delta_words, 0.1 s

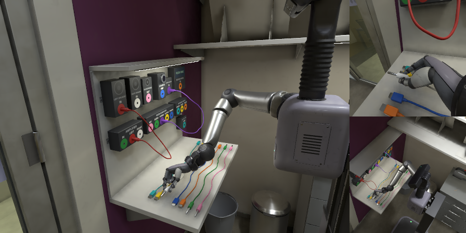R -45 488 672, -38 63 -68, -87 2 50, 3, tips 12 28 105, 13 49 106, 5 38 56, -9 35 50. Base. Camera 534, -1 30 96, 100 4 0

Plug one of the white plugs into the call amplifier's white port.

R up 31 away 8 tipnear 5 cw 10 tipright 2 close 3t501510497i502490497m500500499r500500499 B500500500
